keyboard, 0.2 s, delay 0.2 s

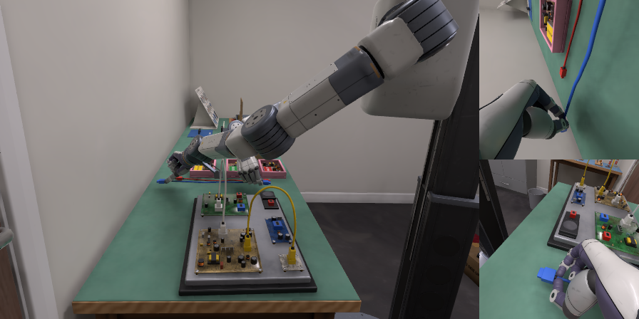R 90 417 1029, 43 90 0, 0 0 -100, 0, tips 18 36 106, 19 52 108, 7 45 64, -10 43 57, -22 41 51. L -243 400 1020, -73 68 -1, 2 0 -100, 0, tips 15 -40 125, 16 -55 127, 6 -45 64, -10 -43 57, -22 -42 51. Base. Camera 442, 1 30 95, 100 -3 0

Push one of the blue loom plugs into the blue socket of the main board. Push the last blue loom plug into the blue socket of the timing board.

R> a2 r39 s10 q1 j6 middle 0 0 1 L> d13 r39 s13 l6 thumb 0 -1 0
